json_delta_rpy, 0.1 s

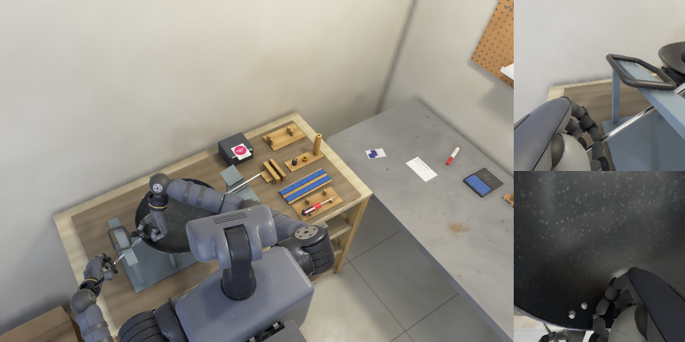R 513 124 180, -9 87 -49, -43 -48 -77, 0, tips 16 35 106, 19 54 108, 7 45 63, -10 43 56, -22 41 51. L 510 243 106, 20 -57 -80, -98 -10 -17, 0, tips 17 -41 105, 19 -56 107, 7 -45 63, -10 -43 56, -22 -41 51. Base. Camera -297 180 1478, 52 -33 -78, -51 -86 2

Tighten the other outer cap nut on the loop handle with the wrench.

{"right": {"grip": 0.04, "thumb": {"thumb_x": 0.1, "thumb_y": -1.6, "thumb_z": -0.1}, "index": {"index_x": -0.3, "index_y": 1.6, "index_z": -0.1}}, "left": {"grip": 0.01}}
